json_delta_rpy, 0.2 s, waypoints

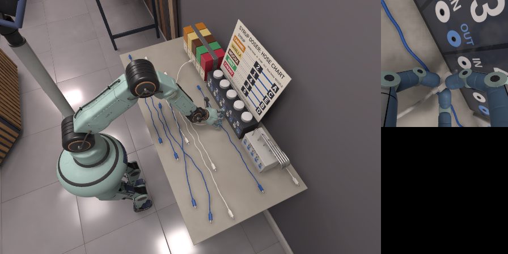R 658 -35 45, 71 4 -71, 42 -83 37, 12, tips 0 -16 132, 9 5 131, -13 8 133. Base. Camera 246 -564 1086, 20 45 -87, 91 -40 -1

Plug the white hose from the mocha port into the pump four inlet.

{"arm": {"position": {"x": 4.4, "y": 1.5, "z": 1.3}, "rotation": {"roll": 0.2, "pitch": -1.5, "yaw": -0.3}, "grip": 0.00, "thumb": {"thumb_x": 0.0, "thumb_y": 4.3, "thumb_z": -2.9}, "index": {"index_x": -0.2, "index_y": -1.1, "index_z": -0.2}, "middle": {"middle_x": 5.6, "middle_y": -7.3, "middle_z": -5.5}}, "base": {"forward": 0.1, "left": 0.0, "turn_left": 0.0}}
